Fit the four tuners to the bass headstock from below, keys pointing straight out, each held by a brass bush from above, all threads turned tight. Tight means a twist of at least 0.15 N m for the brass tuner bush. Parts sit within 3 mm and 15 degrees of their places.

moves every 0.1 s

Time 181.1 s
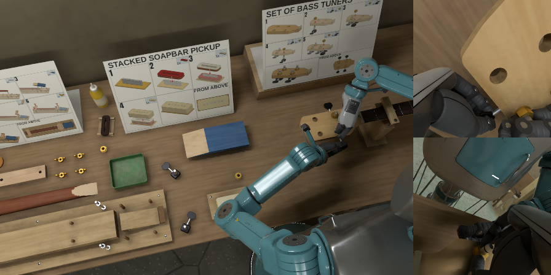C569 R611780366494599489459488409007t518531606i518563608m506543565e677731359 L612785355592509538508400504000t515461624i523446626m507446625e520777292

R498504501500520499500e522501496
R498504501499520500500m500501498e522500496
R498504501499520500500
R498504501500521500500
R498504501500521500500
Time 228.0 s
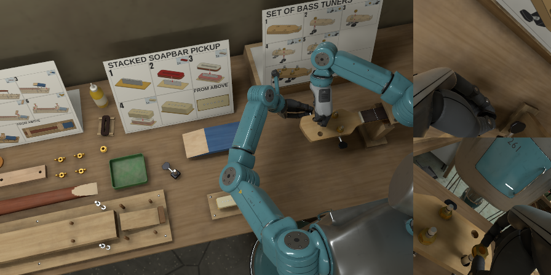C569 R590771375501600500506500400008t517531607i518562609m506545563e641721360 L588785387599511500511401502000t515461624i524446625m507446625e524760317

R499500501498510498500
R499501501497515496500
R499501501496518495500
R499501501496519496500
R500502501496517497500
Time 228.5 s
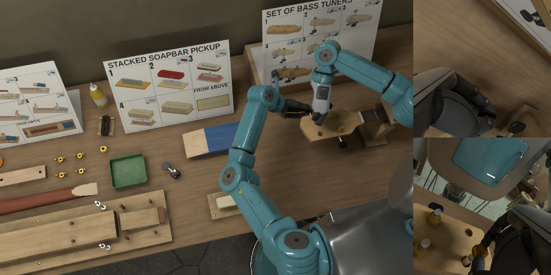C569 R590772376506600494479495402008t517531607i518562609m506545563e643723360 L588785387599511500511401502000t515461624i524446625m507446625e524760317

R500503500496514498500
R500505500498508499500
R500508500
R500510500
R500511500500500500500
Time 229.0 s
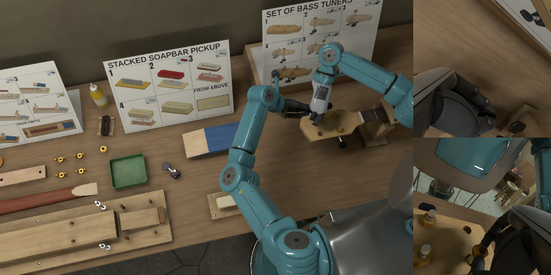C569 R590775376507599489466492406008t517531607i518562609m506545563e645726361 L588785387599511500511401502000t515461624i524446625m507446625e524760317

R500510500
R500510500
R500507500
R500505500
hold
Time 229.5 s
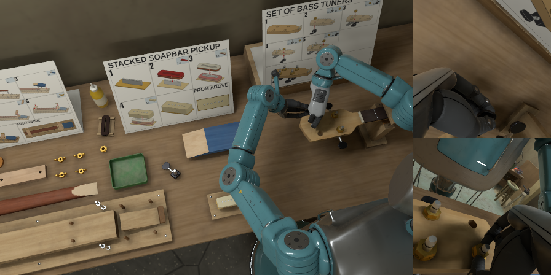C569 R590779376507599489466492406008t517531606i518562609m506545563e644728360 L588785387599511500511401502000t515461624i524446625m507446625e524760317

hold
Rt501505497
hold
R499500500500501500500m500499501
R499500500500508500500t501506497i502491496m500499502e511498504
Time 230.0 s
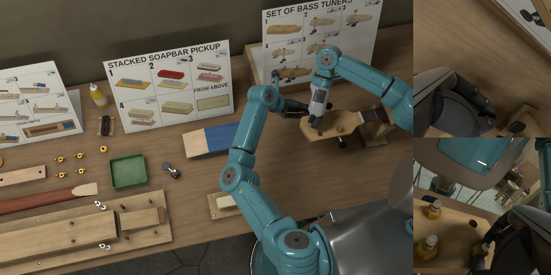C569 R590780376507599489466493406008t517531606i518562609m506545563e644728360 L588785387599511500511401502000t515461624i524446625m507446625e524760317

R500500500500518500500m500499503
R501500501500534500500t500506497i502491495
R501500502500548500500m500500502e568505509
R502500502500556500500
R502500501499556501500
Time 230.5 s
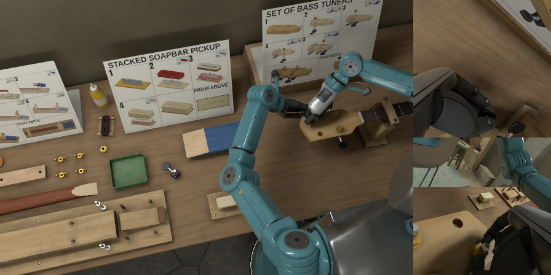C569 R590780376500599488415494448007t517531606i518562609m506544566e671729364 L588785387599511500511401502000t515461624i524446625m507446625e524760317

R502499501499549501500t500503498i500494497m500500501e550485496
R502500501500541501500t500502499i500496498m500499502
R502500500500537501500e522473498
R502500500500534501500t500502498m500500502
R501500500499531500500e506476499
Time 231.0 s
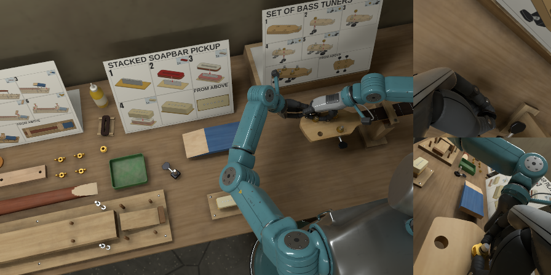C569 R591780376491599492402493521007t518531607i518562608m506543568e688718363 L588785387599511500511401502000t515461624i524446625m507445625e524760317

R501500499499529500500
R501500499500530500500
R501501500500536500500
R501501500500544500500t500503498i501494498
R500500500500550500500e472514506
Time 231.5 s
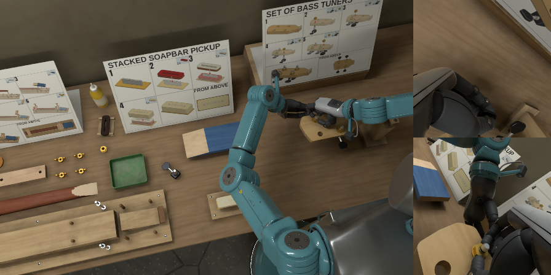C569 R591780376488599498433493574007t517531607i518562608m506544569e686720363 L588785387599511500511401502000t515461624i524446625m507445625e524760317

R500500499500554500500t500505497i501493497
R500500499501557499500 Li499507497m499509496
R500500499500558499500e439515500
R500501498500558499500t501507496i502492497m500500499e437504496 L500500500
R500501498500558498500e437489492
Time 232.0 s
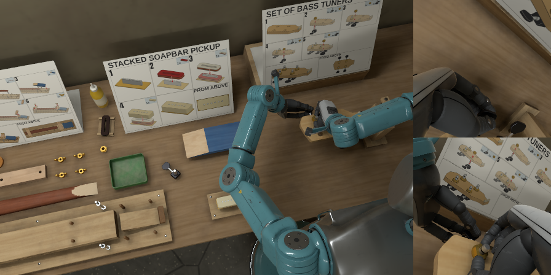C569 R592780376491599510528493596007t517531607i518561608m506544569e659726364 L588785387599511500511401502000t516461624i524446625m507445626e524760317

R499500498500554498500t501508495i501492496m500500498e444481489
R499500498500547499500e455486488
R500500499500533499500t501504498i500495498e472493491
R500499499499515499500t501500500i501500500m500500501
Rt500499500i501501500
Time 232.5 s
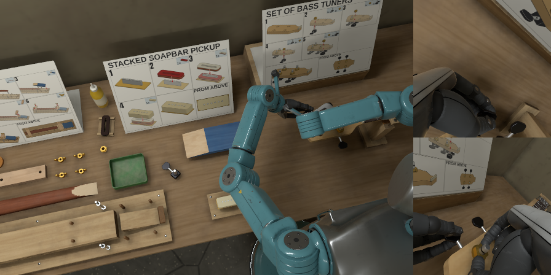C569 R592779375500599513583493556007t517530607i518561608m506544567e640720360 L588785387599511500511401502000t515461624i524446625m507446626e524760317

R500499500t500498500i501502500
R500499500t499497500i500502500
Rt499497500i499503500
Rt499497500i499505500m500500501
Rt500498500m500500504
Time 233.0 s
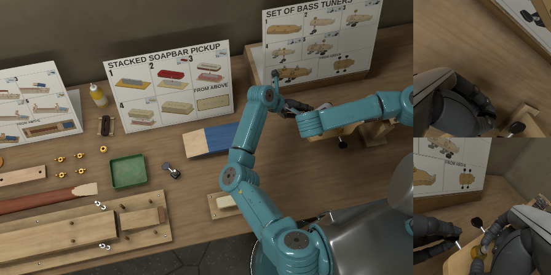C569 R592779375500599513583493556013t516527607i518565608m506544568e640720360 L588785387599511500511401502000t515461624i524447625m507445626e524760317

R500500500498494499500t501499499i499502500m500500505
R500499501492480498500t501500499e514500505
R500498502489464497500
R500499502493453498500m500500501
R500499501498446499500m500500501
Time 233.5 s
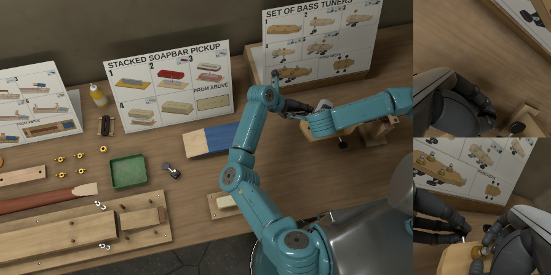C569 R591779376501600502548498588015t517526606i517567608m506544573e649718363 L588785387599511500511401502000t515461624i524447625m507445626e524760317

R500499501500444500500
R501500501500444500500e549486505
R500500501500444501500
R500500501499444501500e549491498
R500500501499443500500
